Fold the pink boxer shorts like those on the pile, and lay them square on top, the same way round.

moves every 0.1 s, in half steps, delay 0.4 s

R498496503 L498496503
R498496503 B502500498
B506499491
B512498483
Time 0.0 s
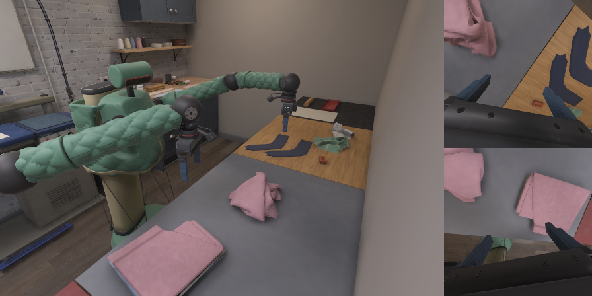C527 R475608422500600500478500402110e358584384 L578607525500600500522500598110e515570634

B518497476
B523496468
B526495463
B529494459
B531494457
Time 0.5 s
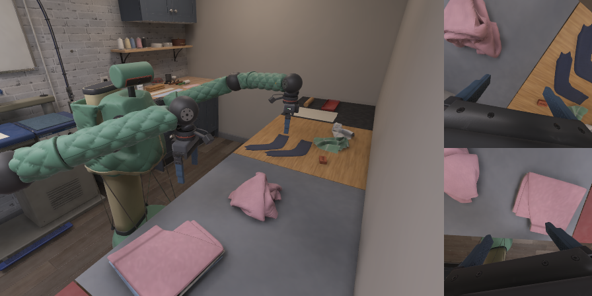C527 R472607416500600500475500403110e355584384 L580607515500600500525500597110e519570628

B530495458
B529495459
B527495463
B523495468
L498498503 B517496475
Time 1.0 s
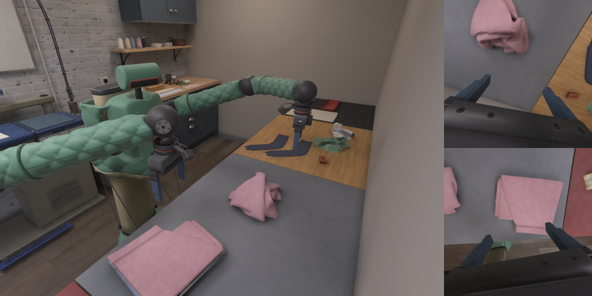C527 R461608394500600500460500408110e341584379 L582607476500600500540500592110e538570598

B512498483
B506499491
hold
hold
hold
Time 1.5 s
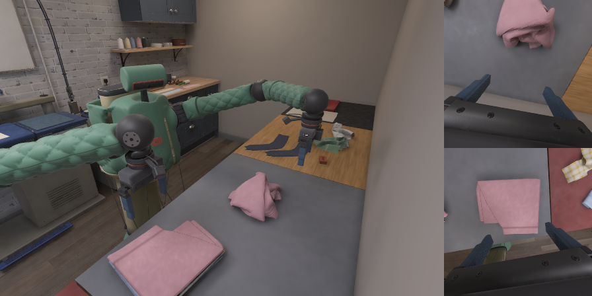C527 R449608377500600500450500414110e327584378 L579608444500600501550500586110e551569570

hold
hold
hold
hold
R510500511500504500500e520496494 L498498511500498500500
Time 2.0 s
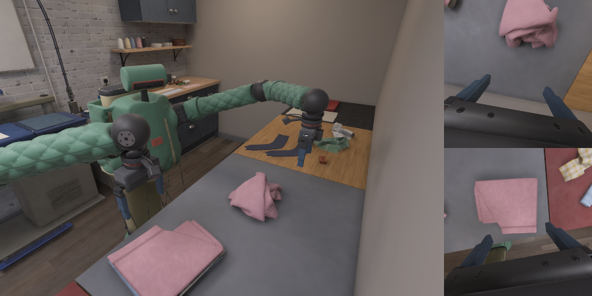C527 R448607377500600500449500414110e325584377 L578607442500600500551500586110e552569566

R524506519500510500494e534496490 L500502516500496500494
R545516530500516500500 L504506524500494500500
R560520539500520500488 L506508529500492500489
R571522545500524500500 L506508536500492500500
R576526549498528499495e575450496 L506510541500490500496
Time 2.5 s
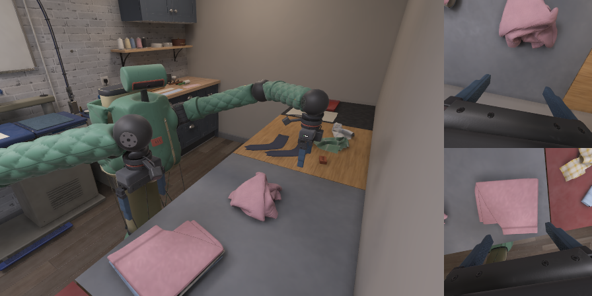C527 R450608378500600500447500415110e326584377 L578607443500600500550500587110e553570566

R574526547498528499500e580450499 L502510539500490500500
R576526549500526500495e583456499 L503510537498490499495
R576528549501526498500e591460501 L505510538497490501500
R576526549501528498495e591462504 L507510539499490502495
R576524549500528500500e595466506 L505510538500490500500
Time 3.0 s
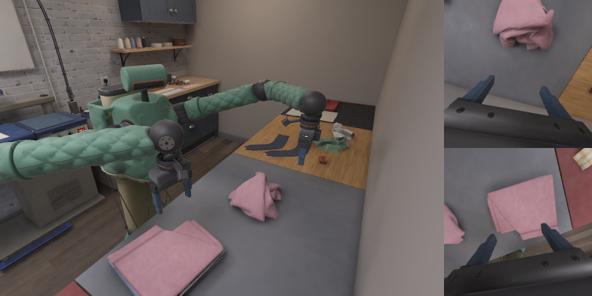C527 R468615388499600500430499429093e341575376 L580611451500600501543499590095e555571574

R576526549498528499495e598470508 L504510540500490500495
R578526550499528497500e600472512 L504510540500490500500
R576526549501526498494e599478514 L505512538500490500495
R574524547500526500500e602482517 L505512538500490500500
R578526550498528499495e607484521 L507510539500490500495
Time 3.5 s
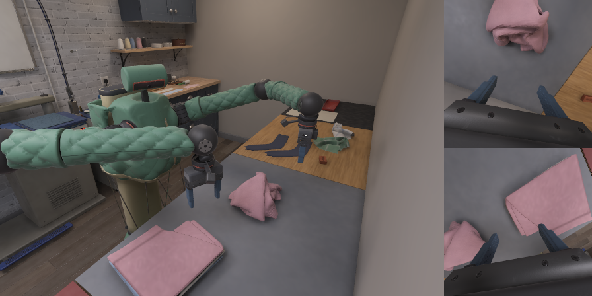C527 R489624401499600500413499450078e363563377 L582615461500600500534500594080e558572585

R579526548499526497500e603486523 L505510538500490500500
R576528549501526498495e605490527 L504508540500490500495
R576526549500528500500 L504510540500490500500
R576524549498528499495 L505510538500490500496
R576526549499526497500 L505512538500490500500
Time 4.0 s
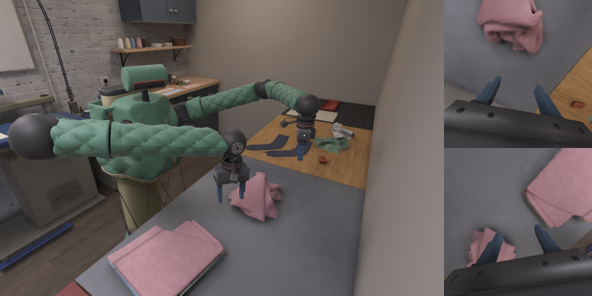C527 R511632414499600500403499474067e387556381 L584619471500600500525500597070e560573595

R576528549501526498494e604506537 L505510538500488500495
R575526546500528500500e602506544 L503510537499490502500
R576526549498528499496e603510546 L504510540499490502496
R571524545499526497500e593516543 L506512536500490500500
R564522541499522497500 L502508532500492500500
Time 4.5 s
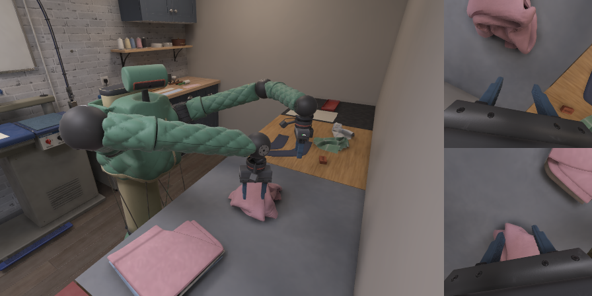C527 R532640426500600500400500500051e412553389 L586622481500600500515500599056e561575605

R548516529500516500500 L501504522500494500500
R530510520500512500500 L499502513500496500500
R512502507 L499500506
R502496501501502498497 L496496502500500500497
R496496500501500498497 L496494500501500498497
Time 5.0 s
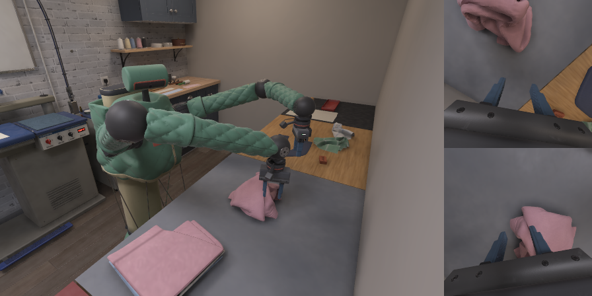C527 R552648438500600499403500523047e434553401 L587626491500600499507501600052e561577614

R496498500
hold
hold
hold
hold
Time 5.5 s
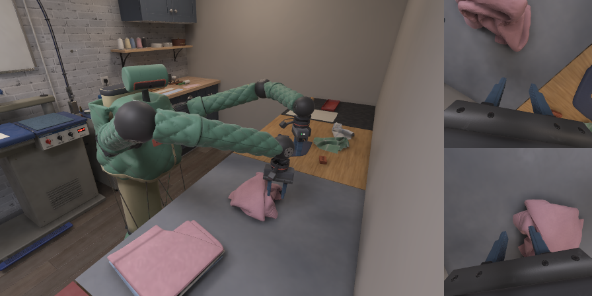C527 R555649440500600500404500528044e439554403 L587626492500600499505501600049e561577617

hold
hold
R496494500 L496496500
R494494499 L494494499
R495494497
R497496498
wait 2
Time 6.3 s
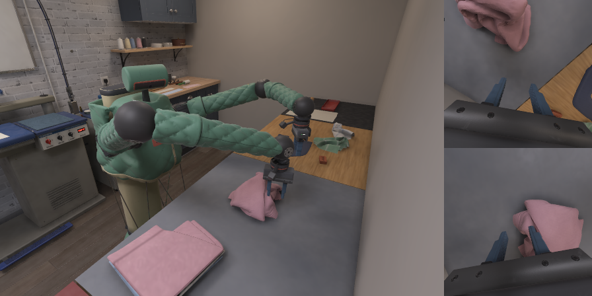C527 R555648440500600500404500527044e439554403 L587626492500600500505500600049e561577616

R504502498500502500500
R512508496500506500500
R523516493500508500500
R530524490500510500500
R525534490500512500500
R520538491499514497500e538530511
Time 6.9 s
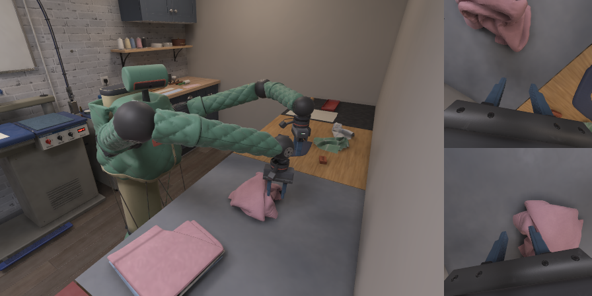C527 R555649440500600500404500528044e439554403 L587626492500600500505500600049e561577616

R510542495
R502544497 L496494500
R497546498500500500500e524554491
R493544503e518564483
R482538506e510552483
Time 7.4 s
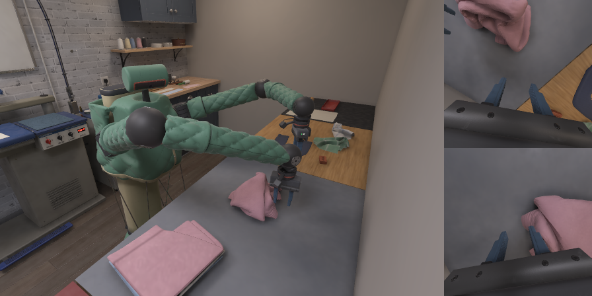C527 R562657437500600500407500538044e446559405 L587626492500600500505500600049e561577616

R473532509
R478520510
R486512508
R493506503
R496502500
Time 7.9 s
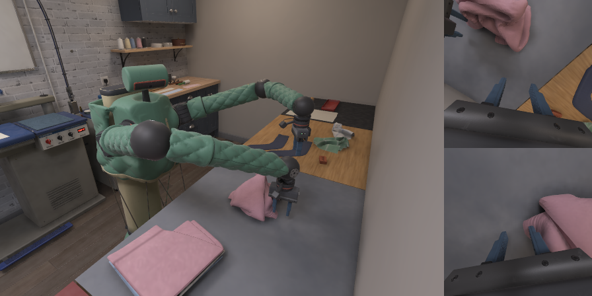C527 R562669437500600500408500539044e448568402 L587626492500600500505500600049e561577616

hold
hold
hold
hold
hold
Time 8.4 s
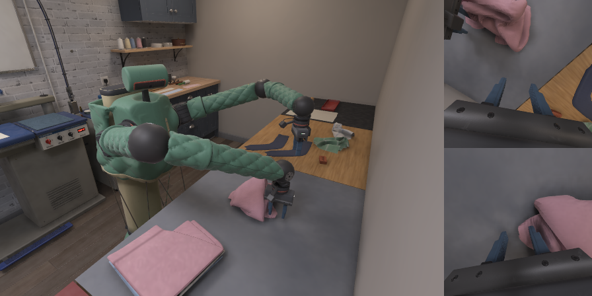C527 R558673439500600500408500539044e447569401 L587626492500600500505500600049e561577616

R497502501
R497506501
R497510501
R498510499
R497510498
R497498498
R498496499
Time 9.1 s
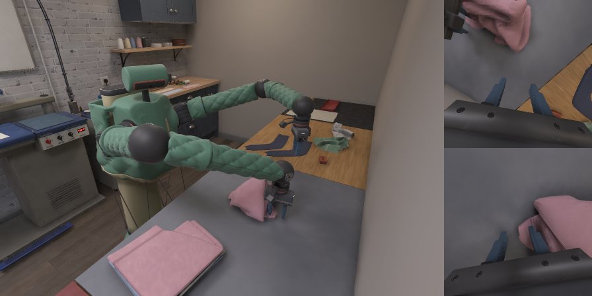C527 R558674439500600500408500539044e447569401 L587626492500600500505500600049e561577616

hold
hold
hold
hold
hold
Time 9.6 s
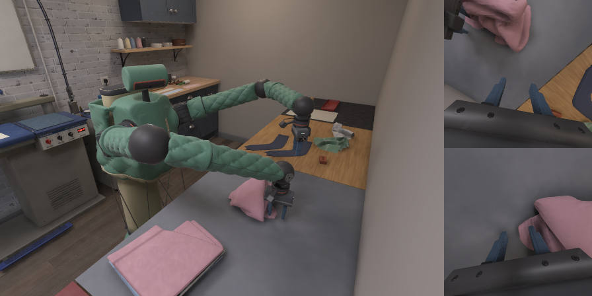C527 R558675439500600500408500539044e447570400 L587626492500600500505500600049e561577616

hold
R497500498
hold
R498502499500500500495
hold
R497502501
hold
R498502499499500497493
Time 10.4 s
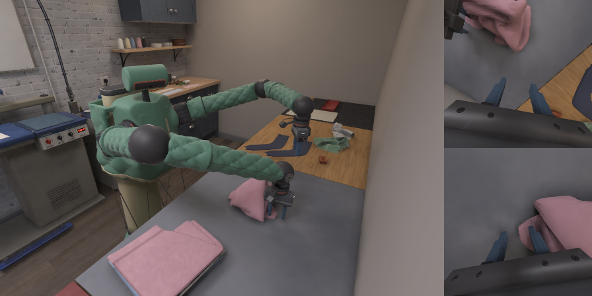C527 R558675439500600500408500539044e447570400 L587626492500600500505500600049e561577616

hold
hold
hold
R498502499500500500493
hold
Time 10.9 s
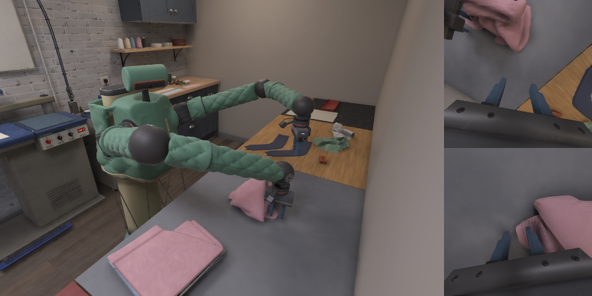C527 R558675439500600500408500539033e447570400 L587626492500600500505500600049e561577616

hold
hold
R496502500498500499493
hold
hold
R498504499
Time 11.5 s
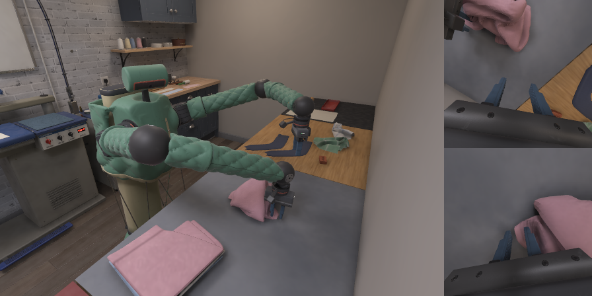C527 R558675439499600500408499539026e447570400 L587626492500600500505500600049e561577616

R498502499501500498492
hold
hold
hold
R496504500498500499493
R496504500498500499493
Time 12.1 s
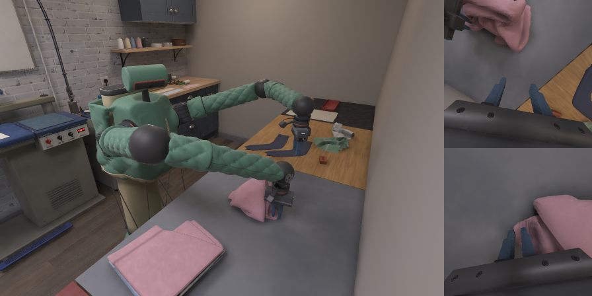C527 R558675439500600500408500539014e447570400 L587626492500600500505500600049e561577616

R498502499500500500504
hold
R498502499500500500495
hold
hold
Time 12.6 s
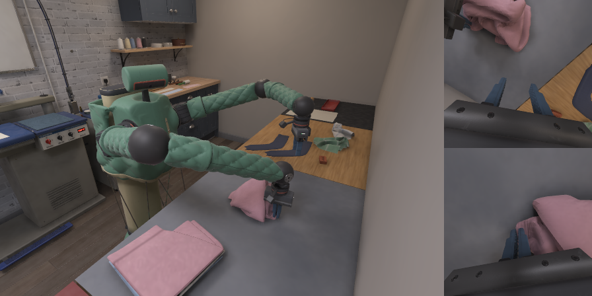C527 R558675439500600500408500539004e447570400 L587626492500600500505500600049e561577616

hold
hold
R496504500
hold
hold
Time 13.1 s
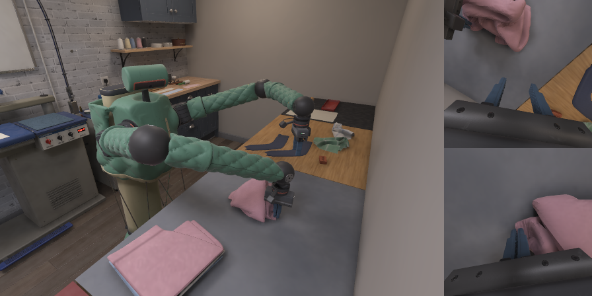C527 R558675439500600500408500539002e447570400 L587626492500600500505500600049e561577616

R498498499504500498500 L495502497
R499492497508500495500 L491508492
R500484496513500494500 L485514486
R499476495517502492500 L482520480500500500503
R497474493520502491500 L478528475
R496474491522500490500 L474532470
R497478489522500490500 L470532465
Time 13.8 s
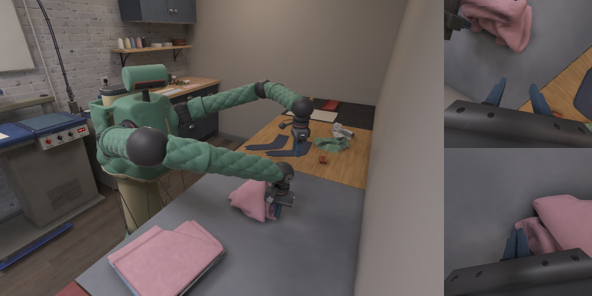C527 R559674439502600504408500538002e446571399 L586627491500600500505500600049e561578616

R495480485521500492500 L469534462
R493480484522500490500 L468538460e505518449
R492482483522500490500 L468540457
R490486482520500491500 L466538456500500500503
R492488483519500493500 L468534460
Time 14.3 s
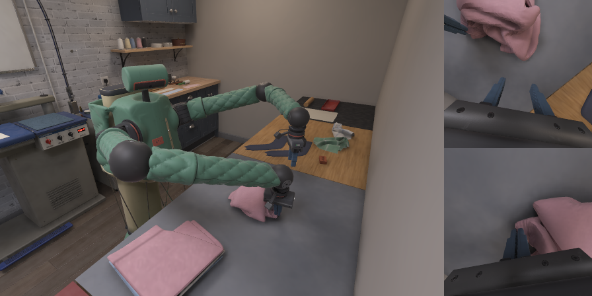C527 R559668436510597523408500539002e437577390 L580636483500600500505500600052e562581610

R492492486515500495500 L477526469
R495494492509500496500 L484516481
R497496498504500498500 L491506492
hold
hold
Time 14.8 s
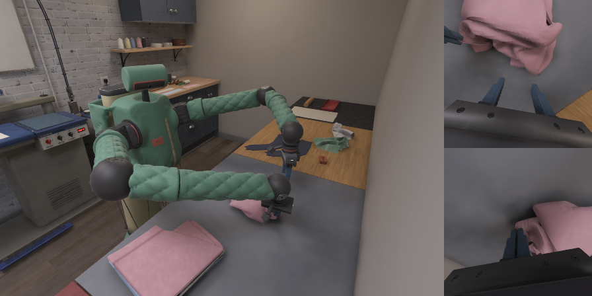C527 R557665431517590541408500539002e426586382 L572647471500600500505500600055e563584599

hold
hold
hold
R500498504e519508507 L500498504
R501498505e521506508 L500498507
R501496505
